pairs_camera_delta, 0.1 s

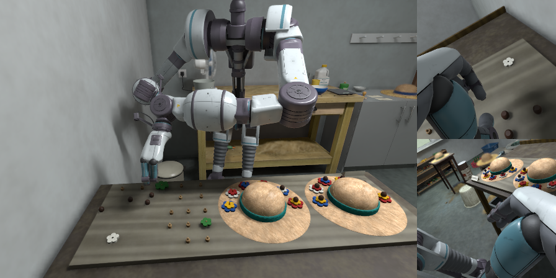R -83 -125 1098, 58 34 74, 65 35 -67, 119, tips 21 -14 152, 30 130 154, 6 130 155. L -198 141 747, -12 92 38, -4 -38 92, 13, tips 24 -35 133, 26 -82 135, 9 -54 93. Base. Camera 541, -1 -91 -41

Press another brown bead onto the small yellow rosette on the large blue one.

R: position x=+0 y=+0 z=+0 rotation rx=-0.1 ry=+0.1 rz=+0.0 thumb thumb_x=+0 thumb_y=+0 thumb_z=+0 | L: position x=-46 y=+24 z=+13 rotation rx=-0.4 ry=-0.1 rz=+0.5 grip=+1 thumb thumb_x=+0 thumb_y=+0 thumb_z=+0 index index_x=+0 index_y=+0 index_z=+0 middle middle_x=+0 middle_y=-1 middle_z=+0
